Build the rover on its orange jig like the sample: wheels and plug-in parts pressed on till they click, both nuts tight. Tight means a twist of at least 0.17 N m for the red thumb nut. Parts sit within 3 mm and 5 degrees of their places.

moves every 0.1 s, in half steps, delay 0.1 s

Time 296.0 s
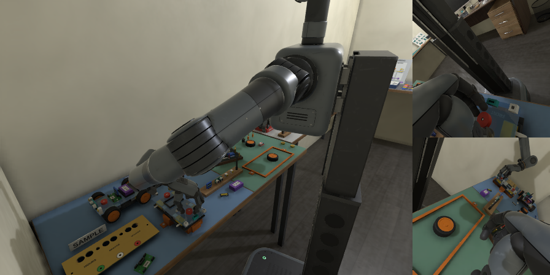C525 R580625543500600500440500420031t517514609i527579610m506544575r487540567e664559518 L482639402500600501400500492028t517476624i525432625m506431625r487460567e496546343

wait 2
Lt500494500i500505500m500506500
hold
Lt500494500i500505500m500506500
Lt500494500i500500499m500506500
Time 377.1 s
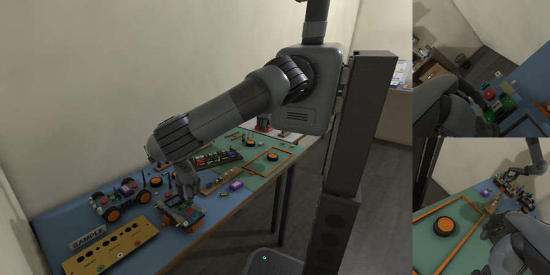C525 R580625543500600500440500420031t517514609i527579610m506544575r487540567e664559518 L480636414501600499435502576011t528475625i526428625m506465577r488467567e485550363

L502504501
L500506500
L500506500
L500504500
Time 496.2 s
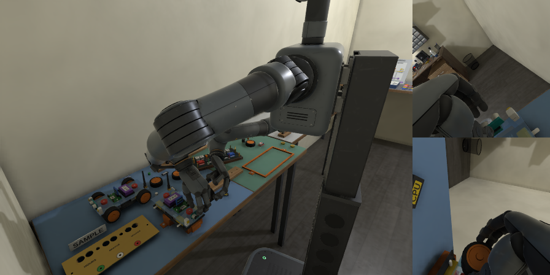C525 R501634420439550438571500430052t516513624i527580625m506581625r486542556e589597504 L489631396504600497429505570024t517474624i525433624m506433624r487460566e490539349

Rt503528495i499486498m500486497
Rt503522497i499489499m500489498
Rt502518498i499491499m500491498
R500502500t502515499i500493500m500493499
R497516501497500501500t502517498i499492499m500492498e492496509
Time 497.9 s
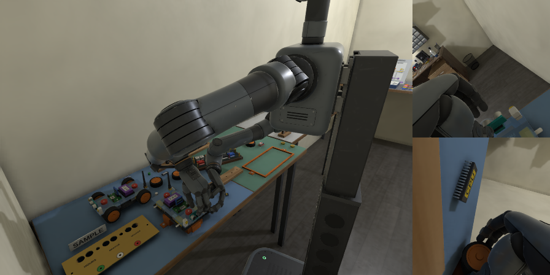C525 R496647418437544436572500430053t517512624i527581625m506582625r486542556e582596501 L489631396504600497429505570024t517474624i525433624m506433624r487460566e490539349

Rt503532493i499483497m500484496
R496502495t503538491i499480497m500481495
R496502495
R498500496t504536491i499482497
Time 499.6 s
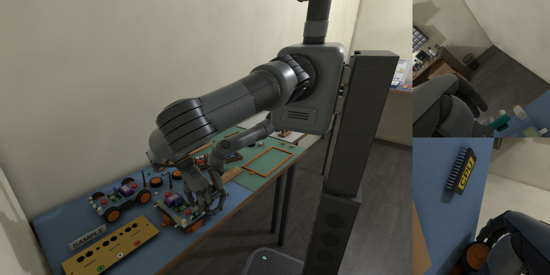C525 R495647416430543443568513428051t518512623i527580624m506581624r486542556e582595503 L490630397504600496429505570024t517474624i525433624m506433624r487460566e490539349

R478506482483500485500t503534493i499483498m500484497
R476506478489500491500t504530494i499485498m500485497
R475504475t505527496i499487499m500486498
R474504474t505524497i499489499m500487499
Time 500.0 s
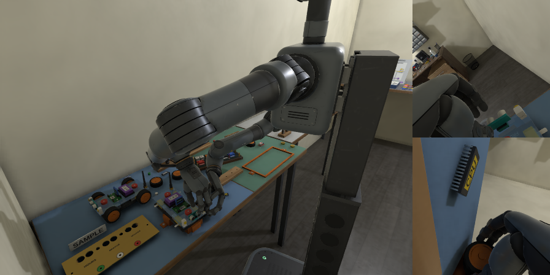C525 R494648416434544439568501427052t513513623i527580624m506582624r486542556e580595501 L490630397504600496429505570024t517474624i525433624m506433624r487460566e490539349

Rt504523497m500488499
R496504495501500498500t504521497i499490499
hold
R494504494t504522497
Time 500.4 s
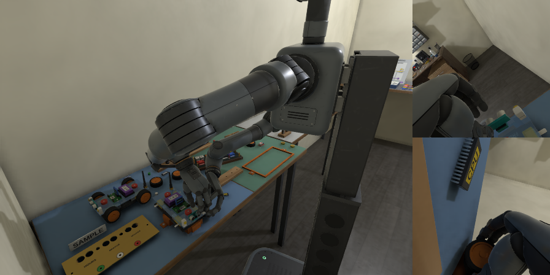C525 R494648415434544439568501427052t514512623i527580625m506581624r486542556e579595501 L489630396504600497429505570024t517474624i525433624m506433624r487460566e490539349

hold
R493504496
L497502501
R495502497
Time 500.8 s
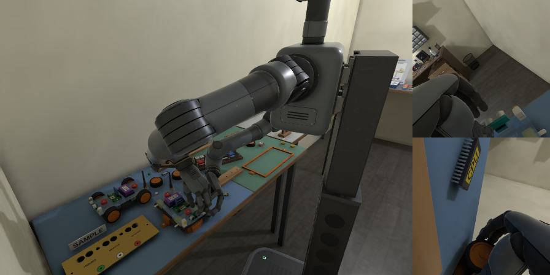C525 R494648415435544439569501427051t514512623i527580625m506581624r486542556e579595501 L489630396504600497429505570024t517474624i525433624m506433624r487460566e490539349

R497500498
R498500499
Rt504530494i499485498m500485497
R500498500t504531494
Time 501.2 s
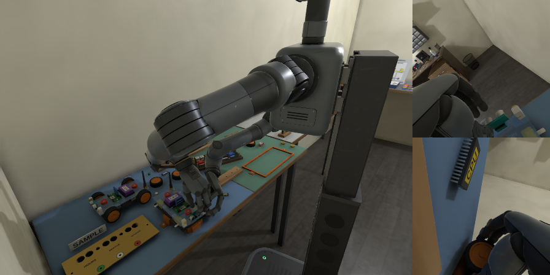C525 R494648415435544439569501427051t515512623i527580625m506581624r486542556e579595501 L489631396504600497429505570024t517474624i525433624m506433624r487460566e490539349

R502496501498502499500
R501496503t504530494
R504494505t504529494i499486498 L501500498
R509494508t504526495i499487498m500486497
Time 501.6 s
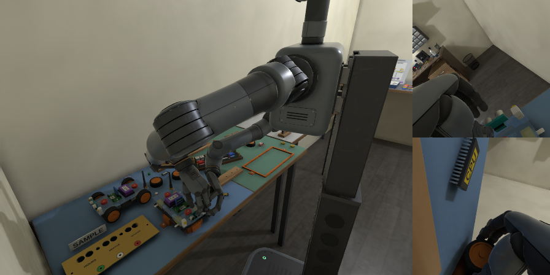C525 R494648415435544439569500427051t514513623i527580625m506581624r486542556e580595501 L489631396504600497429505570024t517474624i525433624m506433624r487460566e490539349

R511498509t504525496m500487498
Rt504524496i499489499m500488498
Rt504522497i499490499m500490498
Rt504520497i499492499
Rt504518498m500491499
R502500504500500500500i499493499m500492499
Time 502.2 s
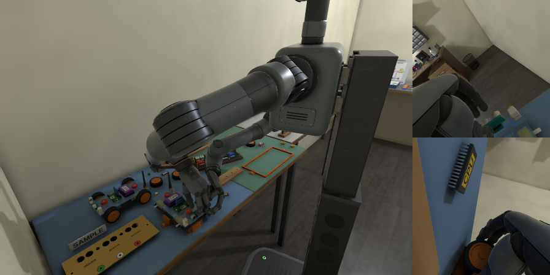C525 R494647416435544438569500427052t514512623i526579625m506581624r486542556e580595502 L489631396504600497429505570024t517474624i525433624m506433624r487460566e490539349

R498502503t504521497i499492499m500491498
R495502504502498501500t504525496i499489499m500488498
R495502504t505529494i499487498m500486497
R497502505502498501500t505531494i499485498m500485497
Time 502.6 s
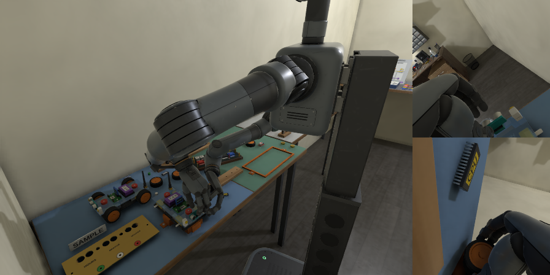C525 R494648416436544437570502429052t514512623i527580625m506581624r486542556e579594502 L489631396504600497429505570024t517474624i525433624m506433624r487460566e490539349

R497504505
Rt504529494i499485498
Rt504527495i499486498m500486497
R498504503t504525495i499487498
Rt504524496m500487497
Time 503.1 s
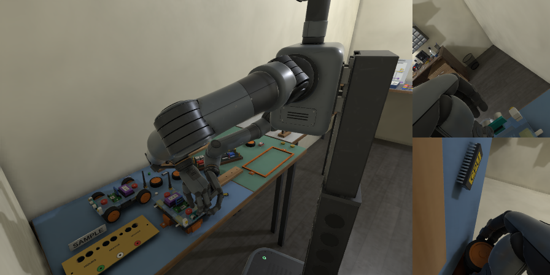C525 R494648416436544437571502430051t514513623i527580625m506582624r486542556e578594502 L489631396504600497429505570024t517474624i525433624m506433624r487460566e490539349

Rt504523497i499488499m500488498
hold
Rt504522497
Rt502511499i500494499m500494499
R498502499t500500499i500499500m500499500
Rt500499500i500501500m500501500
Rt500499500i500501500m500501500
Rt500499500i500502500m500502500
Rt500498500i500502500m500502500
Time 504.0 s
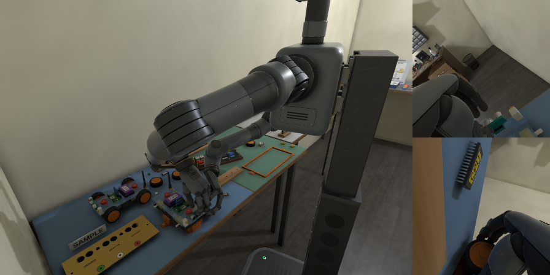C525 R493648416436544437571502429056t514511623i527583625m506584624r486542556e578594502 L489631396504600497429505570024t517474624i525433624m506433624r487460566e490539349

R500500500t501491500i501508500m500508500r500499504
Rt502488500i501509500m500511500r500498506
Rt503488500m500507500r500498507
Rt504489500m500501500r500499505
R498502503500500500500t504490499m500498500r500500504
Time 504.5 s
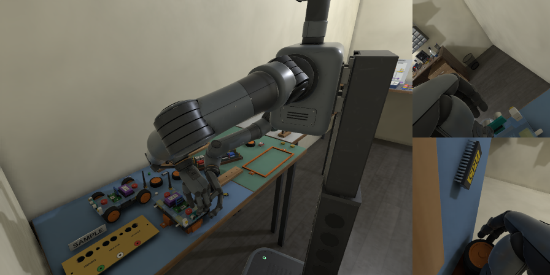C525 R494648415436544437571502429071t514505624i528591625m506594624r487540562e578594502 L489631396504600497429505570024t517474624i525433624m506433624r487460566e490539349

Rt504490499 L501492506501496498500t500506500i501494500m500493500
R496504507 L503478514501490498500t500512500i501488500m500488500
R505504515t504490499r500500501 L507468526504482498500t500516500i501484500m500484500
R516502527t504489498 L509470539508472495500t500517500i502483500m500483500
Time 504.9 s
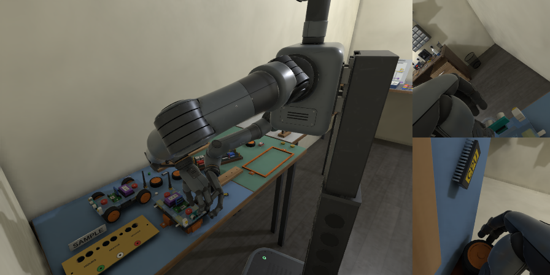C525 R494648415436544437571502430072t516504624i528592625m506592624r487540566e578594502 L490628397505600497427505568036t517479624i526427624m506427624r487460566e490538348

R527496533t505489498 L511476547509466494500t500515500i501486500m500485500
R529484530t501499500 L508480552508464495500
R527480529t498506501 L505482553509464496500
R525480535t497507501 L503486552509464496500
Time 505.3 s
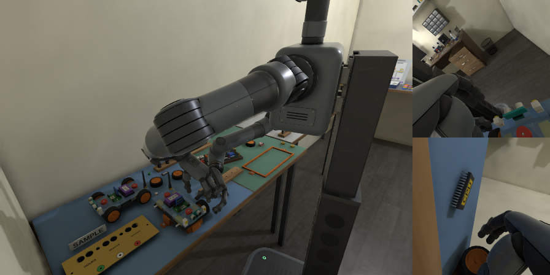C525 R499646421436544437571502429082t520494623i528592625m506592624r487540567e584595507 L492623407507600504413505549073t517498624i528408624m506408625r487460566e490538348

R529478549 L498490553509464496500
R537474565 L493490557511464497500
R536472567t500501500 L489492559510464499500
R530478554 L486492560510464499500
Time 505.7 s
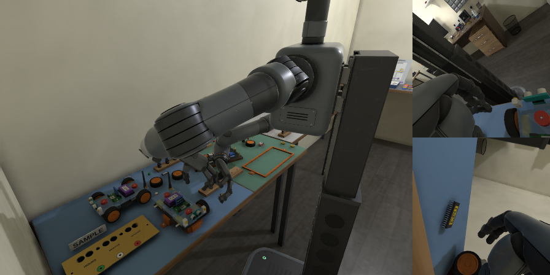C525 R505641431436544437571502429075t517501624i528592625m506592624r487540567e593594516 L491620419507599513403504524076t517499624i528408624m506407624r487460566e490540349

R519486533 L481494557512466500500
L475496555512466500500
L471498555511464502500
R498500499 L468500555511464502500
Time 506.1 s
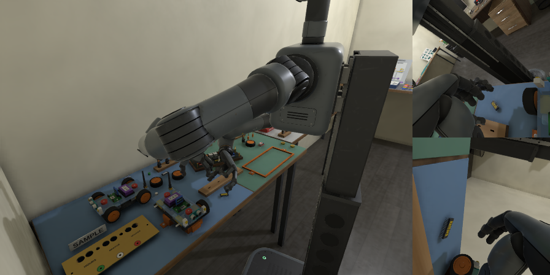C525 R510638439436544437571502429074t517501624i528592625m506592624r487540567e599592521 L487619432503598521400503498076t517499624i528408624m506407624r487460566e490543351

L463500555510464504500
L462500554510464504500
L457502551511464505500
L453504549511466505500
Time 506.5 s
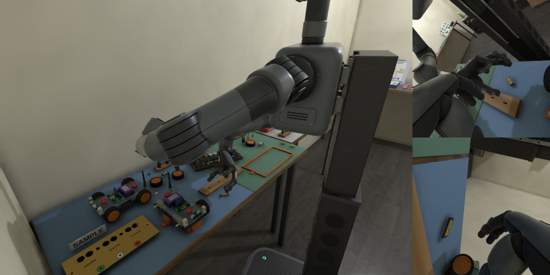C525 R510638439436544437571502429074t517501624i528592625m506592624r487540567e599592521 L479619444494596527404502472076t517499624i528408624m506407624r487460566e489546353

L448506545508464505500
L446508542507464507500
L442510540509464508500
L442512537509464508500
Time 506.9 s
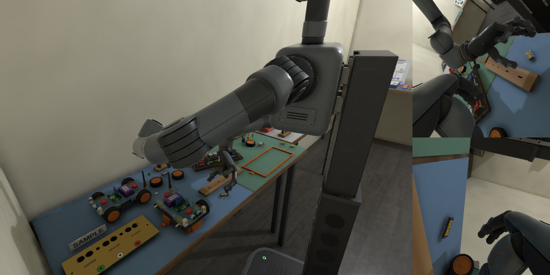C525 R510638439436544437571502429074t517501624i528592625m506592624r487540567e599592521 L468620454483594530415502447076t517499624i528408624m506407624r487460566e488550356

L439516533506464509500
L437520529506466509500
L435526525506466509500
L432532522506464509500
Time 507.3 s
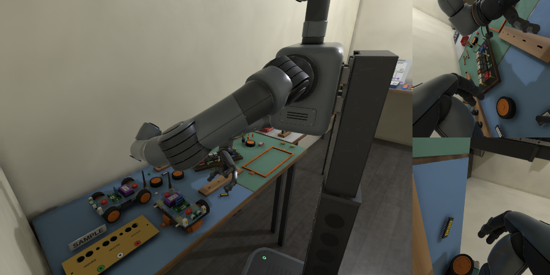C525 R510638439436544437571502429074t517501624i528592625m506592624r487540567e599592521 L454624461470591529432501427076t517499624i528408624m506407624r487460566e488553360

L436544516505466510500
L439560511504468509500
L454566506502476508500
L476558501501486506500
